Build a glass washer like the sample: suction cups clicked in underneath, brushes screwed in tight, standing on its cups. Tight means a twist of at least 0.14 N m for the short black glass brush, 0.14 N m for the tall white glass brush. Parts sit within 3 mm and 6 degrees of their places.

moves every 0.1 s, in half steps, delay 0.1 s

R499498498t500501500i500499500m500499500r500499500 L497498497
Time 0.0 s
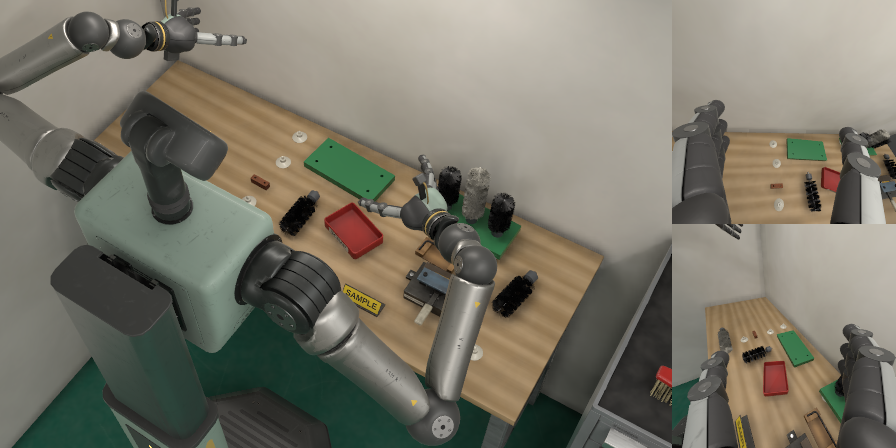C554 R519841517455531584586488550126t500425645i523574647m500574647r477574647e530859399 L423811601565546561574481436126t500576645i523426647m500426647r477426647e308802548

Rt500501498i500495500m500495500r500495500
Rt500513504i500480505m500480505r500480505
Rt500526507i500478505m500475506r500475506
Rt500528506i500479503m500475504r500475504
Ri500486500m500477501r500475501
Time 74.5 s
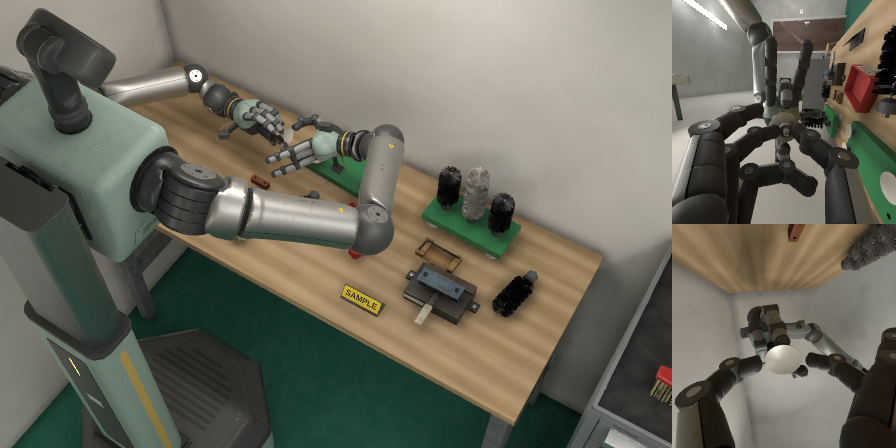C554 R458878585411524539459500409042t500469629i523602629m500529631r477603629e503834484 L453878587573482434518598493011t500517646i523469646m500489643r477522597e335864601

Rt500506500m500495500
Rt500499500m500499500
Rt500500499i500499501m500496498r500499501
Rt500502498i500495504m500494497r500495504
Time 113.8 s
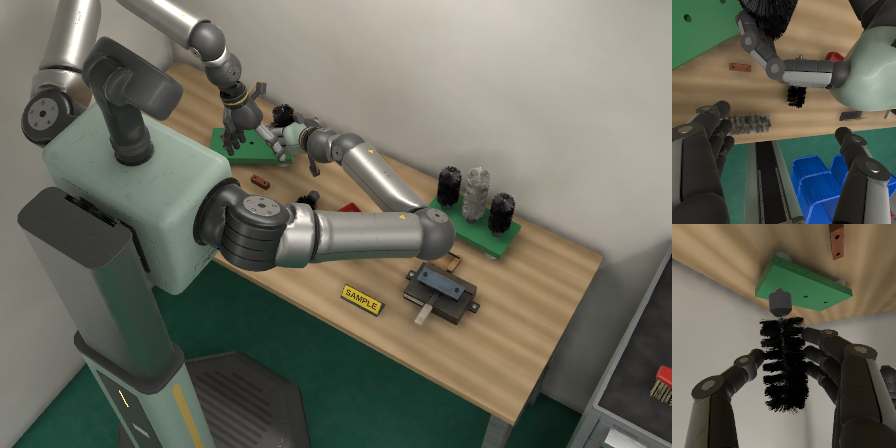C554 R456881595460555574412502452044t500469644i523528646m500531647r477530647e530833481 L441869564522597486581474447121t500570644i523432646m500432647r477432646e364769605

R481532547
R497516521
R500504503
hold
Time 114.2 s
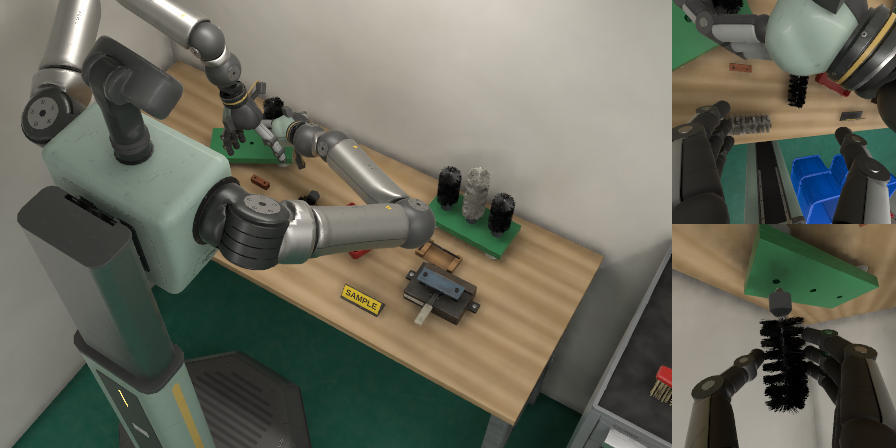C554 R451888606461553575411500454044t500469644i523528646m500531647r477530647e523839490 L441869564522596486581474447121t500570644i523432646m500432647r477432646e364769605

R500500497
hold
hold
R500500497
hold
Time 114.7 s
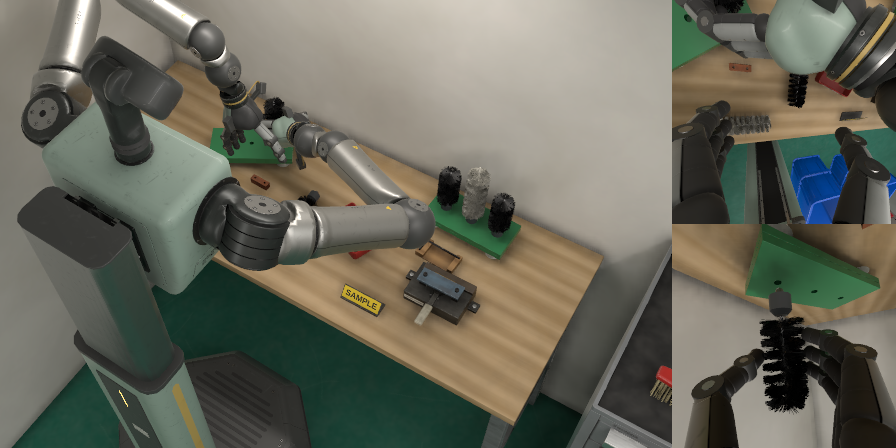C554 R451888606462553575411500455044t500469644i523528646m500531647r477530647e523839490 L441869564522596486581474447121t500570644i523432646m500432647r477432646e364769605

R500500497
hold
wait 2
R497502505507500505500
R495506512512500508500
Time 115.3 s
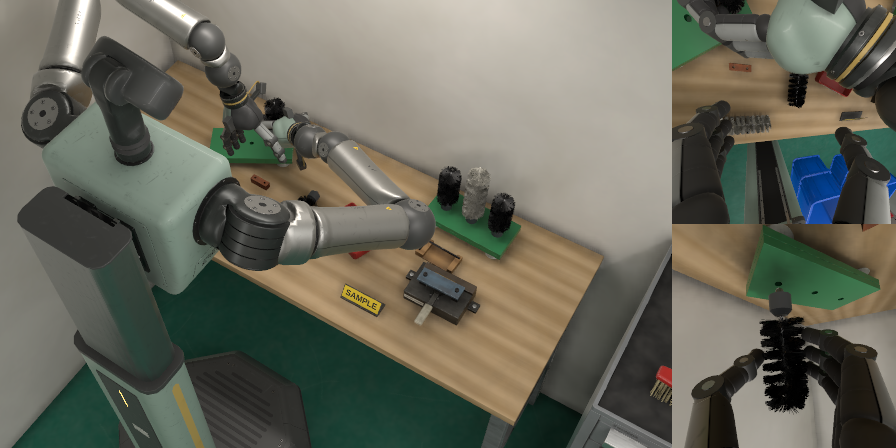C554 R451889606462553575411500455044t500469644i523528646m500531647r477530647e523839490 L441869564522597486581474447121t500570644i523432646m500432647r477432646e364769605

R494512515512500508500
R496512514512502508500
R496512508509502505500
R497510500504500502500
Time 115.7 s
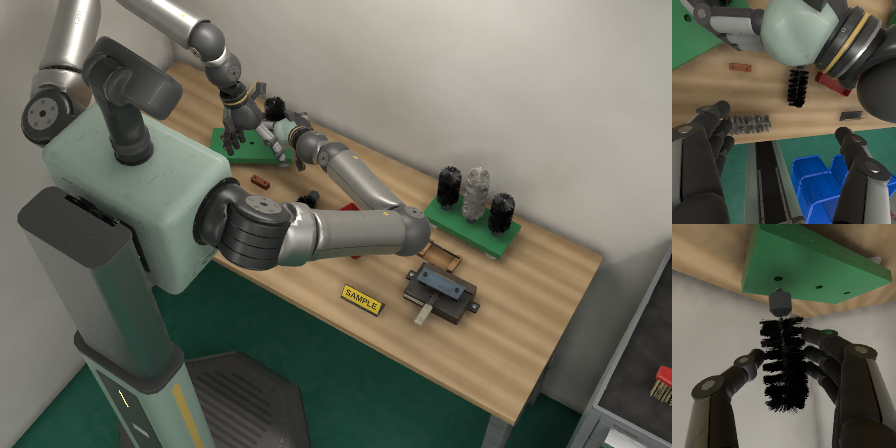C554 R451891610459545580411499455044t500469644i523528646m500531647r477530647e521844489 L441869564522597486581474447121t500570644i523432646m500432647r477432646e364769605

R499508498
R499508498
R499506498
R500504497
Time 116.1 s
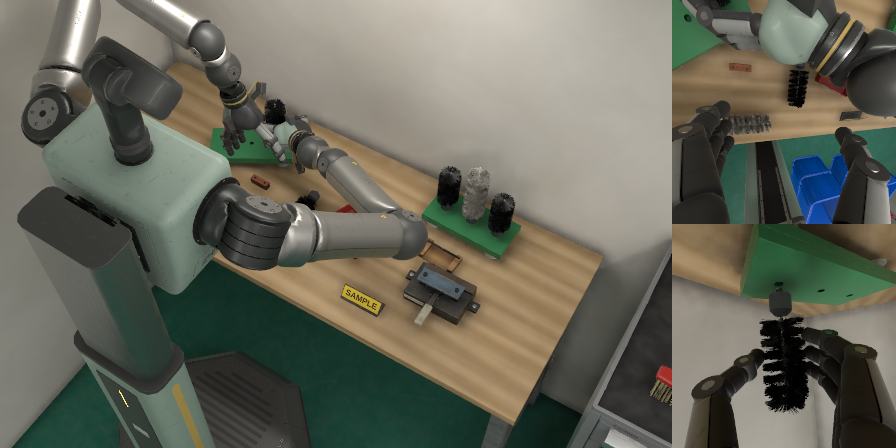C554 R450893610459543580411499455044t500469644i523528646m500531647r477530647e520846489 L441869564522597486581474447121t500570644i523432646m500432647r477432646e364769605

R499504498
R499504498
R499504498
R500502497
